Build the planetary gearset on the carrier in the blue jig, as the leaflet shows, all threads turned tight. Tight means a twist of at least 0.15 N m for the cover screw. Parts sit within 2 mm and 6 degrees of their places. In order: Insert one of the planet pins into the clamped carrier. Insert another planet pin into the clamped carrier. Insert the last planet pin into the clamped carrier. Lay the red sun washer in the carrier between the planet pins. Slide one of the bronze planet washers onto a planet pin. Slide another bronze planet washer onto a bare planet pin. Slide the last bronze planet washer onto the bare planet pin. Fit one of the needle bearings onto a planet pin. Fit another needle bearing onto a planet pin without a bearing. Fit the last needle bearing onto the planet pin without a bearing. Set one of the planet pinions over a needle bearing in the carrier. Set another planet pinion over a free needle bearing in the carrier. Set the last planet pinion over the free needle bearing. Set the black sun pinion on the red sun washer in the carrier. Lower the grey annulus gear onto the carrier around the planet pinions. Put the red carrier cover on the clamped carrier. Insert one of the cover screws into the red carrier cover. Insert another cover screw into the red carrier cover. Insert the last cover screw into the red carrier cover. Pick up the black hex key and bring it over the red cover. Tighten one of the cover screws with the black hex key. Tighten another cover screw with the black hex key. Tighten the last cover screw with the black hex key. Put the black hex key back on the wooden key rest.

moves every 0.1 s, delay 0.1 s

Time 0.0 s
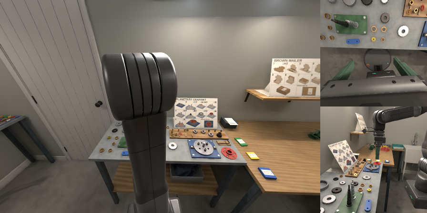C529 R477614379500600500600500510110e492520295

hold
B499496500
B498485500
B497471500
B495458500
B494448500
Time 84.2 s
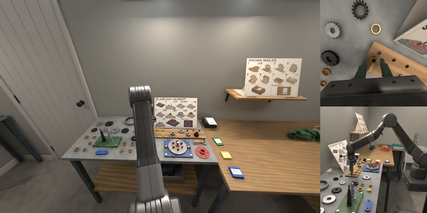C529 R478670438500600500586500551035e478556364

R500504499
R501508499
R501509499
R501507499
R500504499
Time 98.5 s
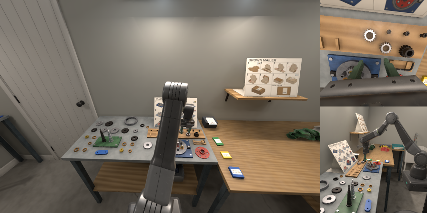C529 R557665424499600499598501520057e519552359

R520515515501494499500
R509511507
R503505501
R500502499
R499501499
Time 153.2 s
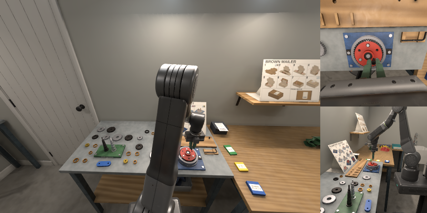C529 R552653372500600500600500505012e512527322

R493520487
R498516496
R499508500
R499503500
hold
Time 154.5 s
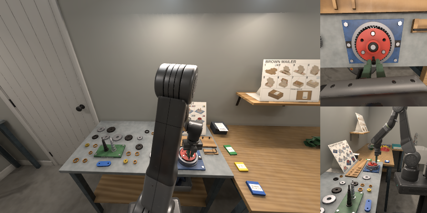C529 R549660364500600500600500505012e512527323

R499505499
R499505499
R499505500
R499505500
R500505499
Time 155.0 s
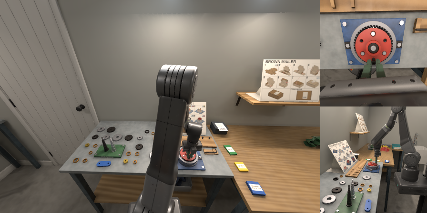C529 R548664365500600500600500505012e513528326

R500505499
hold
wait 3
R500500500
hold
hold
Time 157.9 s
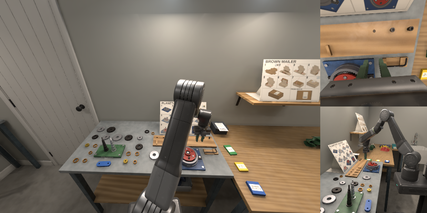C529 R579664404500600499600500500029e531548350

R532508541501501499500
R526511533501501499500
R518513523
R509510511
R502505502
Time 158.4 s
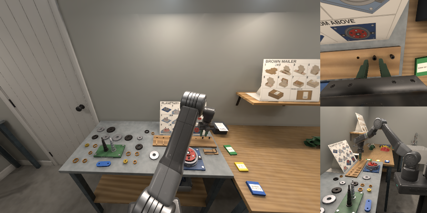C529 R591670419500600500600500498029e538561360

R499501499
R499501499500501500500
hold
hold
hold
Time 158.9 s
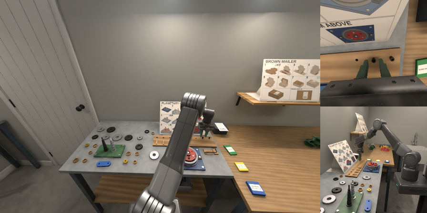C529 R592671419500600500600500497029e539563361

hold
R499506498
R499512498
R499509498
hold
hold
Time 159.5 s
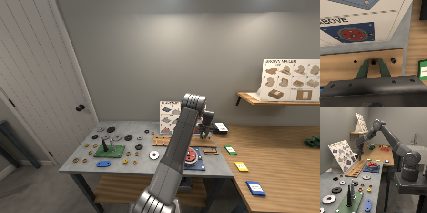C529 R591675419500600500600500497029e539565362

R499499499500500500478
R500499500
hold
R499499499
hold
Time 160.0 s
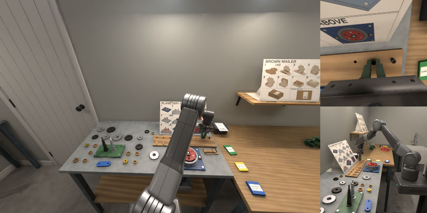C529 R592675419500600500600500497012e539565362

hold
R499499499
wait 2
R499481498
R496465495501501500500
R487463484501508500500
R477473473500514500500
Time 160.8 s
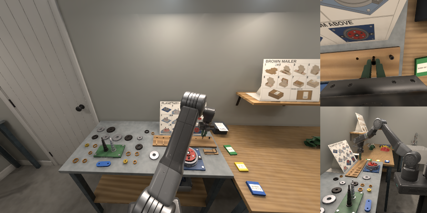C529 R591667418500600500600500497012e538560359

R472482468499517500500
R470488466499518500500
R469491465500519500500
R469492464500519500500
R470492464500519500500
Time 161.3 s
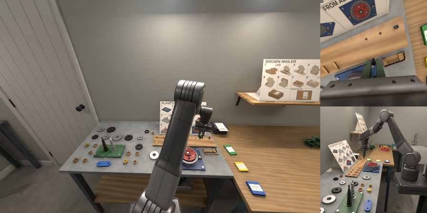C529 R577658402500600500594500466012e528543346

R470491465500518501500
R470492465500518501500
R471495466500518500500
R477505474500514500500
R485515483499509500500
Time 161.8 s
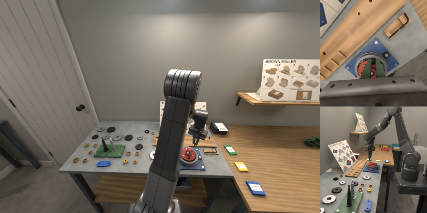C529 R560655382501600501574500433012e517531330

R493515492
R498508497500501500500
R500502499
R499500499
R499500499
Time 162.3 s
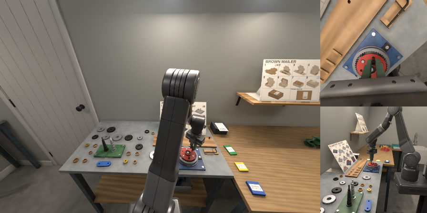C529 R557660378500600500570500429012e517532332

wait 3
R499500500
R499502500500500501500
R499504500
R500504500
R500504499
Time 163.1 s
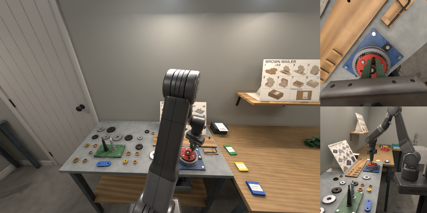C529 R557661379500600500570500429012e518532333

R499505499
R499505499
R499505499
R499505499
R499504499
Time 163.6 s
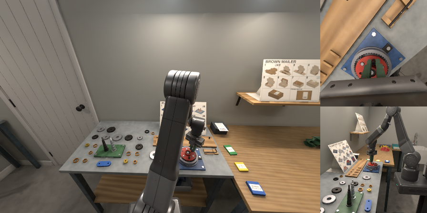C529 R557664379500600500570500429012e519534335

R499502499
hold
hold
R499501499500500500510
hold
hold
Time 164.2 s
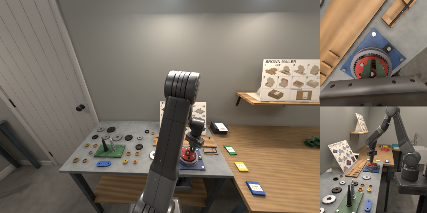C529 R557665379500600500570500429012e519534336

hold
hold
hold
R504484502500498500500
R510473507500496500507
R521481517500491499500
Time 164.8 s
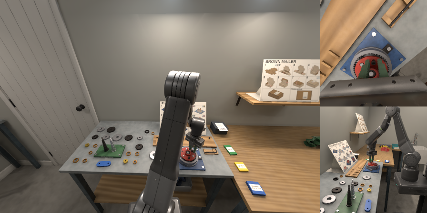C529 R558663379499600500571500430022e519533334

R532496527500485499500
R538505532500483500500
R539508532500483500500
R538508531500482500500
R537508530501482500500
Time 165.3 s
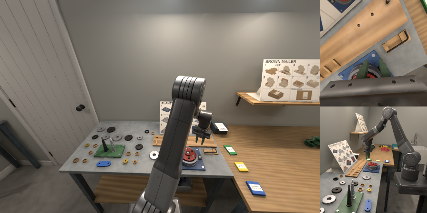C529 R575661393500600500587500451029e527541342

R538508530501483499500
R538508531501483499500
R537507531500483500500
R536508529500483500500
R529511524501486499500
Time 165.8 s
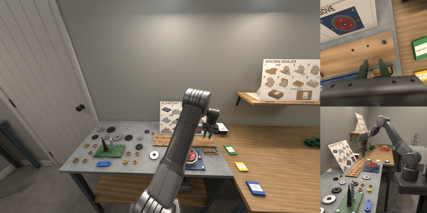C529 R596665411499600499598501482029e540558355

R520512516501491499500
R510508508501495499500
R503505502
R499502499
hold
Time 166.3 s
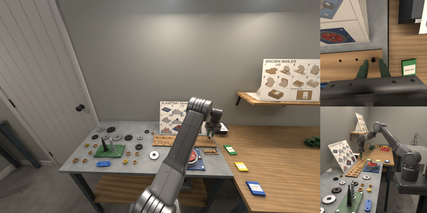C529 R606671419500600500600500498029e546569361

hold
hold
R499506499
R499512499
R499509499
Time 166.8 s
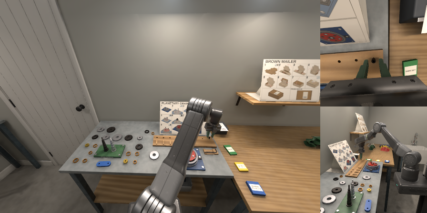C529 R605674419500600500600500498029e547571362

R499502499500500500500
hold
hold
R499499499500500500478
hold
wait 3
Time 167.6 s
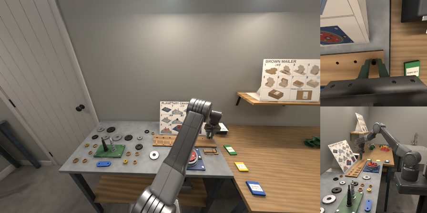C529 R605675419500600500600500498013e547571362

hold
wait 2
R499483499
R497468498500499500500
R486463491500496500500
R473469483500492500500
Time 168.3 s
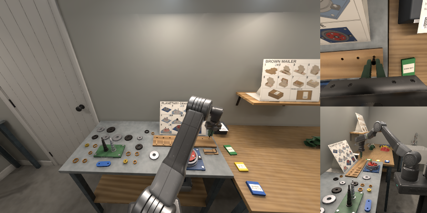C529 R603665417500600500600500501012e544564359

R463478477500488500500
R458489474500486500500
R456493474500486500500
R457493473499486500500
R457493473499485500500
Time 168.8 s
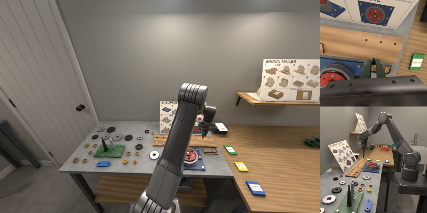C529 R581658404500600500597500526012e530546347

R456493473500485501500
R456493473500486501500
R456493473500486500500
R457493473500486500500
R457494473500486500500
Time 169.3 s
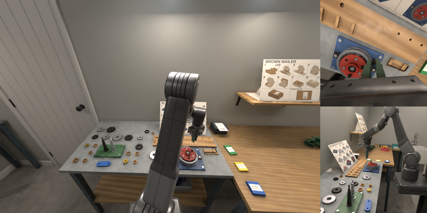C529 R560655391500600500587500549012e519535337

R458496474500486500500
R460500476499487501500
R472509483499491501500
R485518490500495500500
R494516496
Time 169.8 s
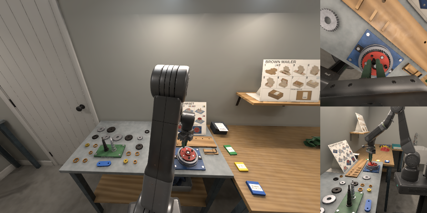C529 R541658380500600500574500567012e509529329

R498508499
hold
R499501499
hold
hold
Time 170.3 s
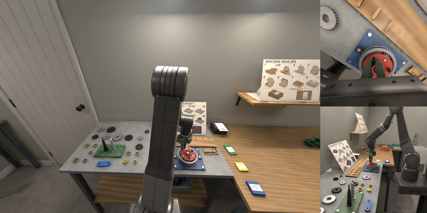C529 R540660379500600500574500567012e509529330

hold
R500500499
R501501499500499500500
R501503499
R500505499
R499505499
R499505499
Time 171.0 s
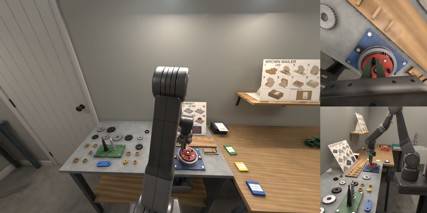C529 R541662379500600500573500568012e509530332

R499505499
R500505499
R500505499
R500505499
hold
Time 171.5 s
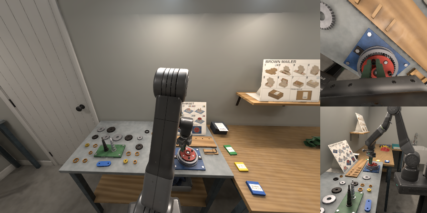C529 R541665379500600500573500568012e510531334

hold
R500500500500500500510
hold
hold
hold
R499500499
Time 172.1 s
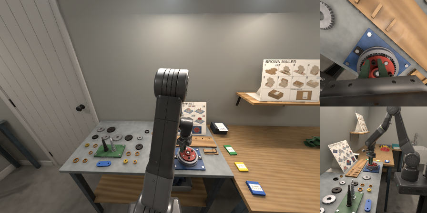C529 R541666379500600500573500568022e510532335

hold
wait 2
R503483499501504500500
R507469499503509500494
R515475499505518500500
R523490500506527501500
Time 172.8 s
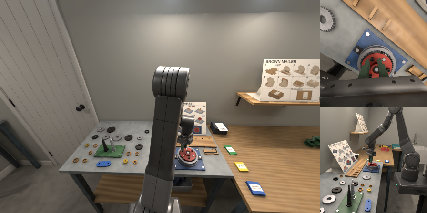C529 R542659379500600502578499563022e509529329

R526499501506531502500
R526502500507531503500
R526504499507530503500
R526504499507530504500
R525504500507530505500
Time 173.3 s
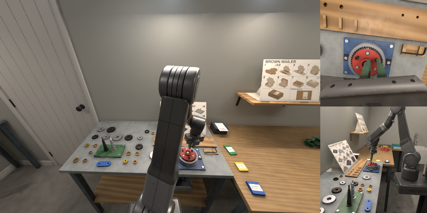C529 R556658379500599514599499512016e516529326

R525503500507530505500
R525503500507530506500
R526503500507530507500
R526504500507530508500
R525503499507529509500
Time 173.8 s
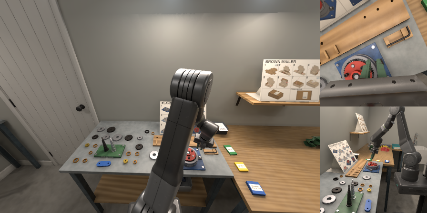C529 R572660380500596528586514451016e526532327

R525503499507529510500
R525503500507529510500
R525503500507528511500
R525503499507528512500
R525503499507528512500
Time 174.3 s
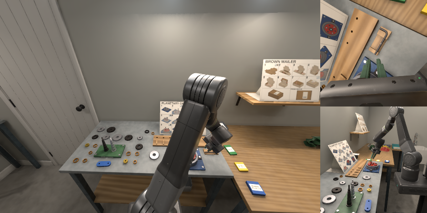C529 R585662380500592539549534420016e535535326

R524505500507526512500
R521508500506522511500
R516511499505516509500
R508509500503509505500
R501506500
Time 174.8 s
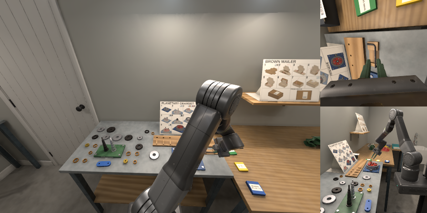C529 R597666380501587550501550413016e545540326

hold
R499501499
hold
hold
hold
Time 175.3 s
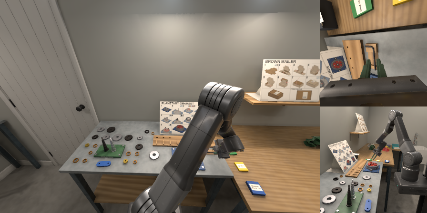C529 R598668380501587550498550414016e547542327

R498507503
R497516507
R498518510
R499515509
R499512507500500499500
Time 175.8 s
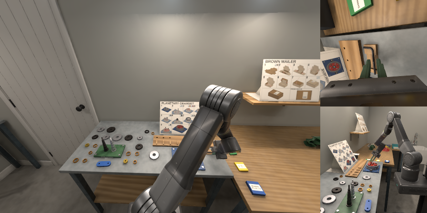C529 R597675383501587550498550413016e549545330

R499509505
R499504502
hold
hold
R499499499500500500484
hold
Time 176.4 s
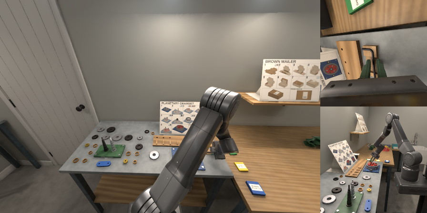C529 R597678385501587550498550413016e551548333

hold
hold
hold
hold
R500483500
R499465500
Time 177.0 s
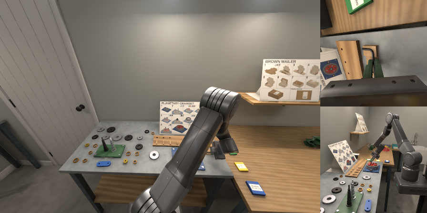C529 R597678385501587550498550413005e551548333

R498453499
R496450498498500500500
R486454494492497499500
R472463489485493497500
R460473484478490496500
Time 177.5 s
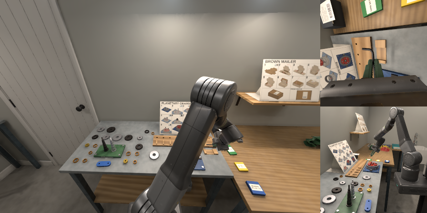C529 R594655384501589545500545411005e537536325

R454481481473488496500
R454488480471488495500
R457493479470489493500
R460496480470489490500
R462498481471489489500
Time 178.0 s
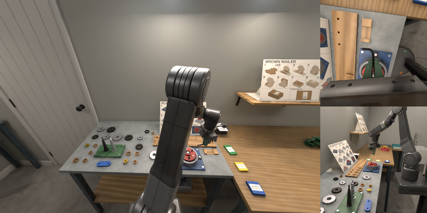C529 R570645373508599493524491403005e516528325

R464499482471490489500
R467500483471492489500
R468501483471492489500
R468502484471492489500
R468504485471493490500
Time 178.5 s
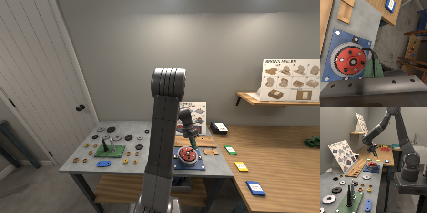C529 R553645365531581450531442425005e507532336

R471508486473495491500
R480516490481497494500
R490522494490499498500
R497517497
R499509499500500500500
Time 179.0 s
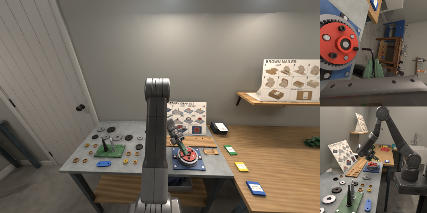C529 R541652359546550427526413458005e498545356

hold
R499501499500500500500
hold
R500500499
hold
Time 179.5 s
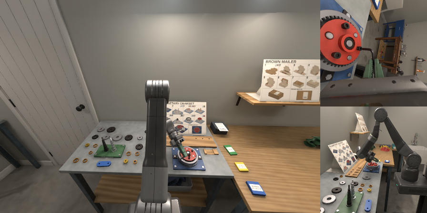C529 R541654359546549426526413458005e498547358

hold
R500503499
R501507498
R500505499
hold
R499501500
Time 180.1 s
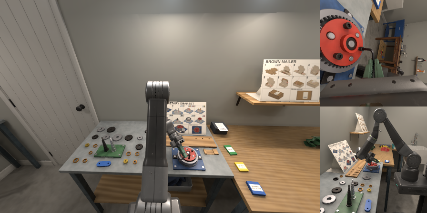C529 R541656359546549426526413458005e498548359

hold
hold
hold
R499499500501503500500
R499499501501507500500
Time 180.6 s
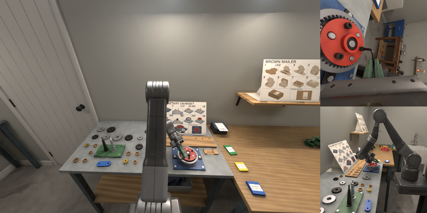C529 R541657359546549426525413458005e498548360

R499499502500508501500
R499499501500507500500
R499500500
R500501500
R500502499
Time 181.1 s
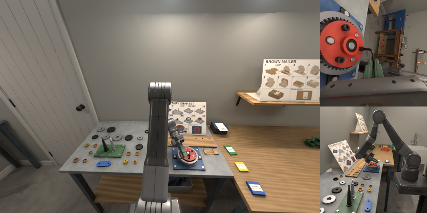C529 R540657360537549421521413455005e501550361

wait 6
R501499499
hold
hold
R500499500500500500511
hold
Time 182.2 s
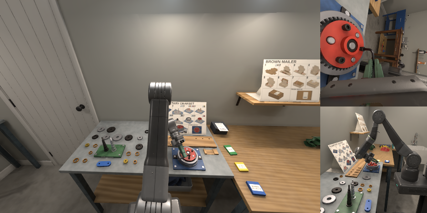C529 R540657360537550421521413455005e501550361

hold
hold
hold
hold
R499497502503500501500
R496492508508500503500
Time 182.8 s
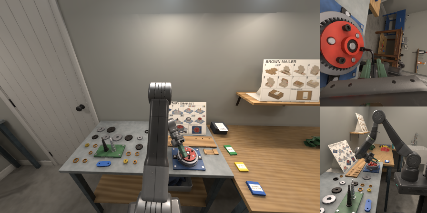C529 R541657360537550421521413455016e501550361

R497492506516500507484
R502496496526500512500
R506498489533500515500
R507498488535500516500
R506498490535500516500
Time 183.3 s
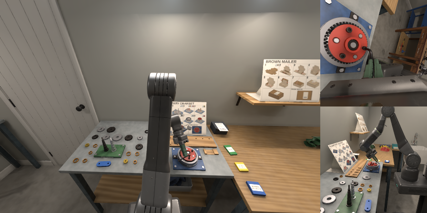C529 R541655360526580446534440427000e503535341

R506498491534500516500
R505504492529500513500
R504517495519500508500
R502520498509500504500
R500511500
